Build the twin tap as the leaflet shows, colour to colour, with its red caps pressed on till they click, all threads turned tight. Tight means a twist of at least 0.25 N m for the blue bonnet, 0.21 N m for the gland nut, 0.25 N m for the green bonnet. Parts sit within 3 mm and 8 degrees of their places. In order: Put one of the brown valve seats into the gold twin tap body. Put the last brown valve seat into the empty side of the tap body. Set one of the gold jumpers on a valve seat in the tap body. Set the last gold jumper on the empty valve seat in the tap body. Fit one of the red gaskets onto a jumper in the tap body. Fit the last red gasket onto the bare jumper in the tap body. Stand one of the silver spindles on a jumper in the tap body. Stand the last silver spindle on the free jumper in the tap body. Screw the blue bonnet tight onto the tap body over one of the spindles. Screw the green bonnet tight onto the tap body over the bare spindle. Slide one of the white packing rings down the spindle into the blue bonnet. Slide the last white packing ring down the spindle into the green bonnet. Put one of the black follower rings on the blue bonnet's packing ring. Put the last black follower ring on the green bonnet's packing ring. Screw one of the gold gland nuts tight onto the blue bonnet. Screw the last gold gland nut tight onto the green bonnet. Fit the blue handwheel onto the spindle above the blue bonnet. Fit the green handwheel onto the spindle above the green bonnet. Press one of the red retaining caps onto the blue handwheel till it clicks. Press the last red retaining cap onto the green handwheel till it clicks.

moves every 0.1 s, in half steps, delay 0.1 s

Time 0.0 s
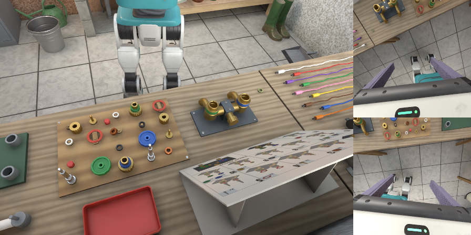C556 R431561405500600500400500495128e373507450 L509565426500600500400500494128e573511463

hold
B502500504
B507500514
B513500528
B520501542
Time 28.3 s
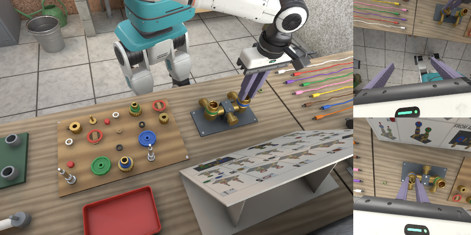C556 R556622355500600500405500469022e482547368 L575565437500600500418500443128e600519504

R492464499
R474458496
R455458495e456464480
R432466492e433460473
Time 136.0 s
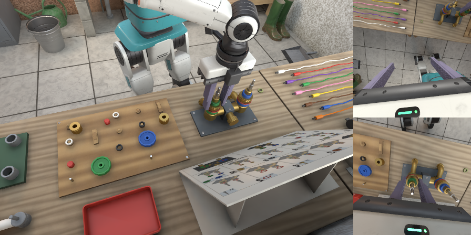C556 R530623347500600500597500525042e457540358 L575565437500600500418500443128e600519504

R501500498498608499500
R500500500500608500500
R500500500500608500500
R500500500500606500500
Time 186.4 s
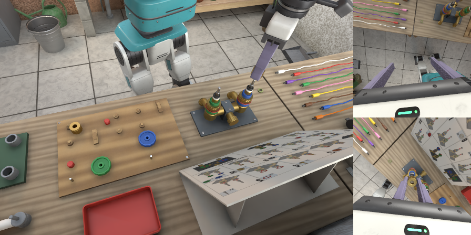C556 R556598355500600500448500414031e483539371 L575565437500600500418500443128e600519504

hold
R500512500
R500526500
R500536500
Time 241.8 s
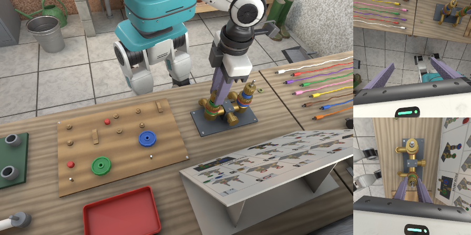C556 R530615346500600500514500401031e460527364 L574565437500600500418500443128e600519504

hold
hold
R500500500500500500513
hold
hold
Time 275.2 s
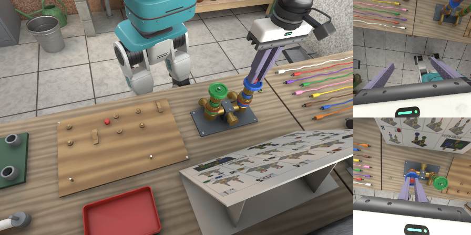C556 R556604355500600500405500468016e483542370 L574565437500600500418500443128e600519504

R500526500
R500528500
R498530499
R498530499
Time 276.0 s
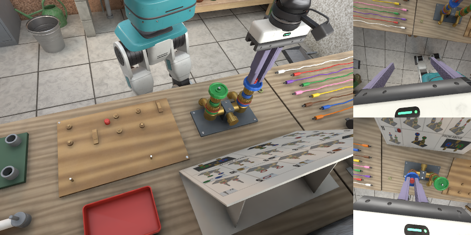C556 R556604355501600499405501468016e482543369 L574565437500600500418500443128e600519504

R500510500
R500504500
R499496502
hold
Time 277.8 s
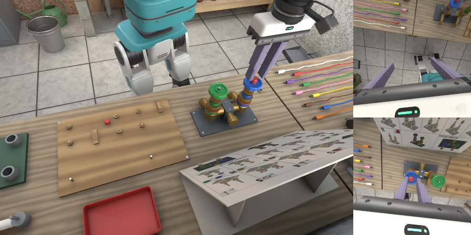C556 R554599355500600500405500470029e482541370 L575565437500600500418500443128e600519504

R435482491500508500500e430478465
R419496486500508500500e414480461
R405508485502510501500
R398514484502510501500
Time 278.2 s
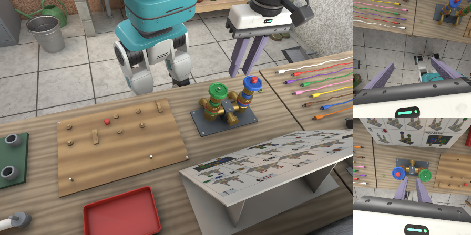C556 R539596353501600499403500475029e467536363 L575565437500600500418500443128e600519504

R398522484501510503500
R398526484501510503500
R400528485502512501500
R400530485500512500500
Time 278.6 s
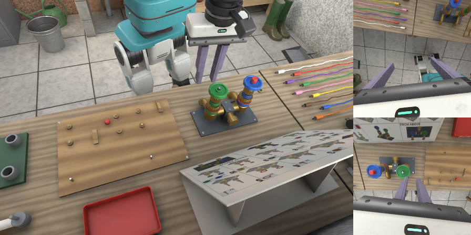C556 R517601349500600500401500483029e445538356 L575565437500600500418500443128e600519504

R400532485499510502500e405516500
R400532485501510503500e406514507
R402532486502510501500
R403534484502510501500
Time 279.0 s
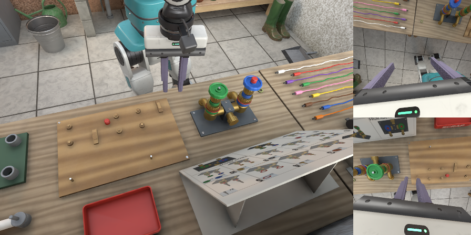C556 R495608346501600500400501491029e423541356 L575565437500600500418500443128e600519504

R400536485501512503500
R402538486499512502500
R404540487499510502500
R405542485501510503500
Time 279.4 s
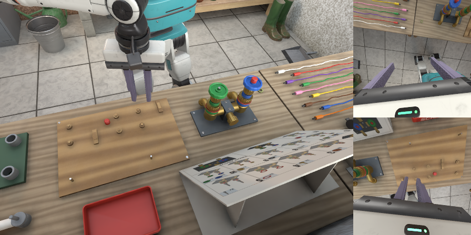C556 R474616343501600500400501500029e403549361 L575565437500600500418500443128e600519504

R406546486502510501500
R413550486500510500500
R425554489499510502500
R444552490499508502500
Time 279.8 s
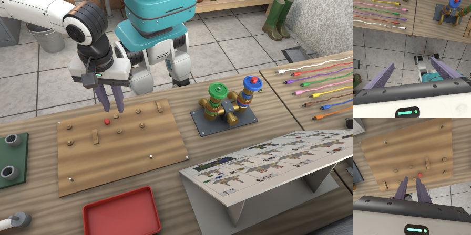C556 R454626340501600500400501507029e387557370 L574565437500600500418500443128e600519504

R465544495499506502500
R484532498500504500500
R494516498500502500500
hold
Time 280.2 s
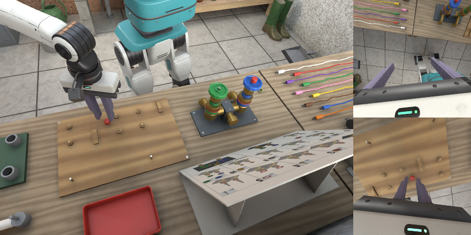C556 R448635339500600500401500511029e382560375 L575565437500600500418500443128e600519504

R500500500
hold
R502502501
R502514501
R500524500
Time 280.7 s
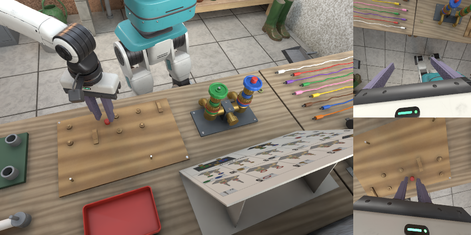C556 R448636339500600500401500511029e382560374 L574565437500600500418500443128e600519504

R500524500
R500518500
R500510500
hold
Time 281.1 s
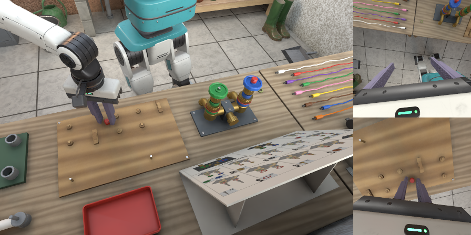C556 R448640339500600500401500511029e382561374 L575565437500600500418500443128e600519504

hold
hold
R500500500500500500471
hold
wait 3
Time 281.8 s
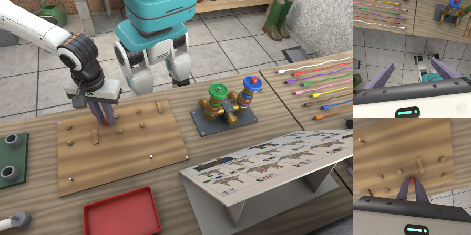C556 R448641339500600500401500511016e382561374 L575565437500600500418500443128e600519504

hold
R504490500
R513474501500498500500
R531460504500494500500
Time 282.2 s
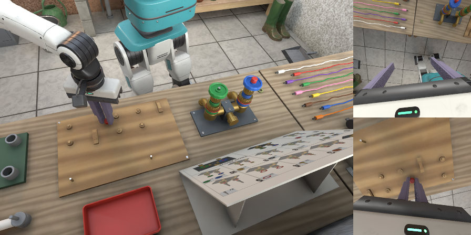C556 R448639339500600500401500511016e382561374 L574565437500600500418500443128e600519504

R553452507500490500500e535478471
R575448507500488500500e551466460
R588448508500486500500
R594450508500486500500
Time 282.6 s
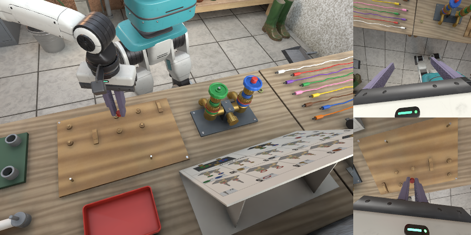C556 R461628340500600500400500503016e389556368 L574565437500600500418500443128e600519504

R597452507500486500500
R598452510500486500500
R598452510501486498500
R598452510501486498500e586464479
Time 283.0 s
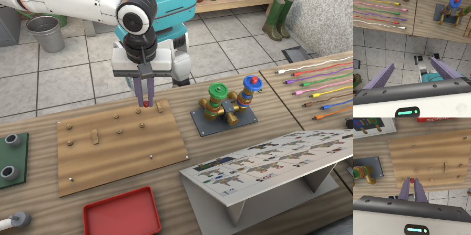C556 R482618342499600500400499493016e407549359 L575565437500600500418500443128e600519504

R598454508501484498500
R598454508498484499500
R596452509498486499500
R596452509500486500500
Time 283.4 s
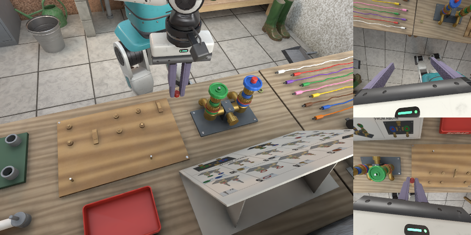C556 R503607344499600500402499481016e427542355 L575565437500600500418500443128e600519504

R596454509501486498500
R588460508499488497500
R573470506498490499500
R554484505500492500500e554488516
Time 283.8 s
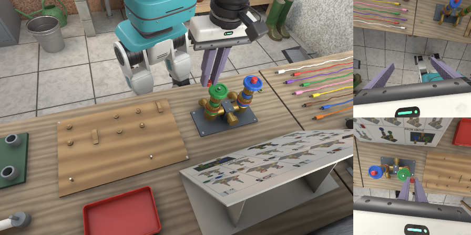C556 R523598346500600500404500472016e447538357 L575565437500600500418500443128e600519504

R535500504500494500500
R518504499
hold
R500502500499500497500
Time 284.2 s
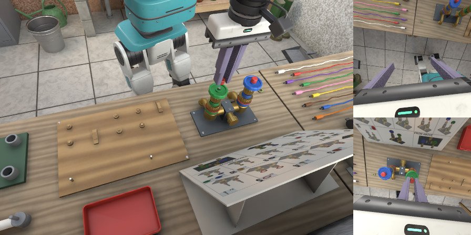C556 R530597346499600500405499468016e456536359 L575565437500600500418500443128e600519504

hold
R500500500
R500504500
R500514500
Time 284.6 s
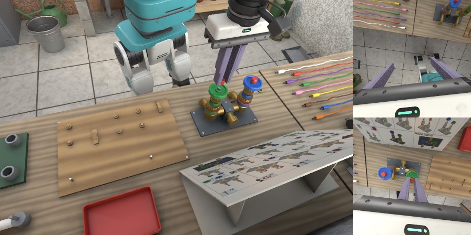C556 R530598346500600500405500468016e456537359 L575565437500600500418500443128e600519504

R500522500
R500520500
R500516500
R500514500
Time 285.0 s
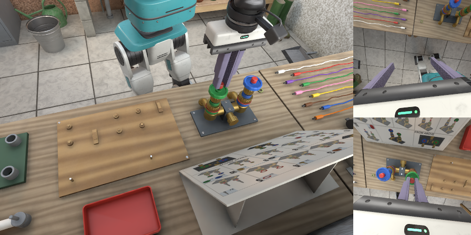C556 R530601346500600500405500468016e456538358 L575565437500600500418500443128e600519504

R500516500
R498518499
R498518499
R498524499
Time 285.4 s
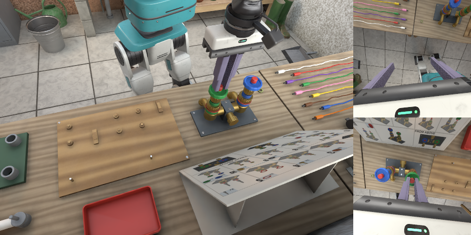C556 R530604346501600499405501469016e455539358 L574565437500600500418500443128e600519504

R498528499
R500528500
R500530500
hold
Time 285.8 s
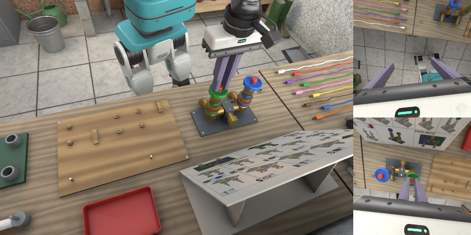C556 R530604346501600499405501469016e455540357 L574565437500600500418500443128e600519504

hold
hold
R498520499
R498512499
R500504500
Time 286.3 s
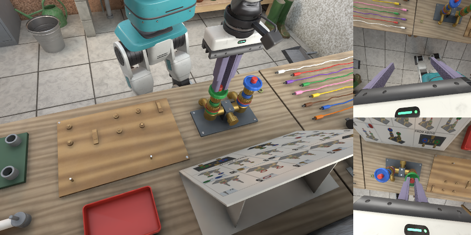C556 R530604346501600499405501468016e455540357 L574565437500600500418500443128e600519504

R500496500
hold
R500496500
hold
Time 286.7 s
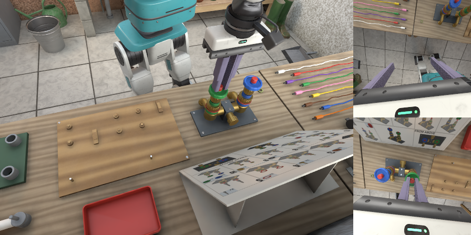C556 R530604346500600500405500468016e455540358 L575565437500600500418500443128e600519504

R500498500
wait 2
R500498500500500500540
R500498500500500500540
R500498500500500500540
R500498500500500500540
R499500502500500500540
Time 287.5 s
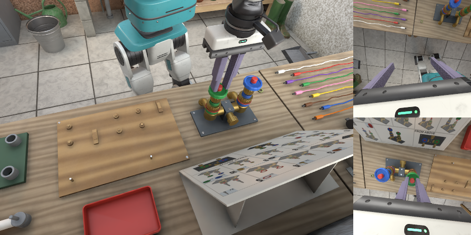C556 R530603346500600500405500468035e455540358 L575565437500600500418500443128e600519504

R499502502500500500540
R500502500500500500540
R501500498500500500540
R500500500500500500524
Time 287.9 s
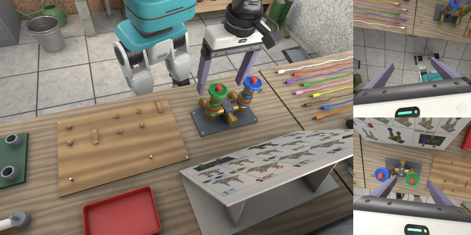C556 R530603346500600500405500468115e455539358 L575565437500600500418500443128e600519504

hold
R501492503
R504474506
R507452514
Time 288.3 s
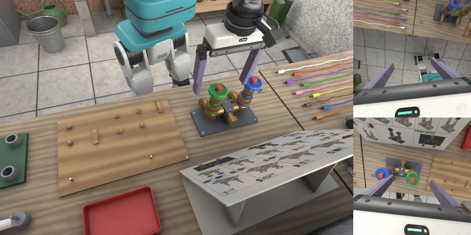C556 R530602347500600500405500468128e455539358 L574565437500600500418500443128e600519504

R513434521
R514428525
R514430525
R512444522
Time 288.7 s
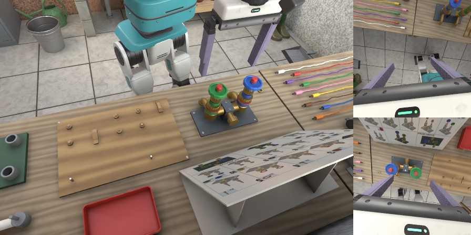C556 R532588351500600500405500468128e458534361 L575565437500600500418500443128e600519504

R510466517
R506484511
hold
hold
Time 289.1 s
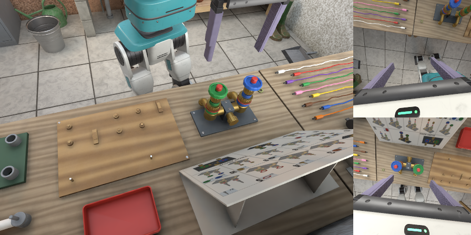C556 R534581355500600500405500468128e461530363 L575565437500600500418500443128e600519504

hold
hold
hold
R500500500
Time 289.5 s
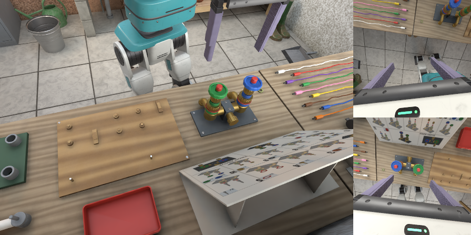C556 R534581355500600500405500468128e461530363 L575565437500600500418500443128e600519504

hold
hold
hold
hold
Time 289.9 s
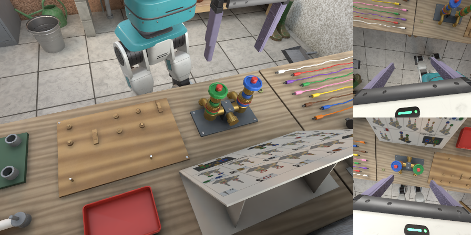C556 R534581354500600500405500468128e461530363 L575565437500600500418500443128e600519504

done
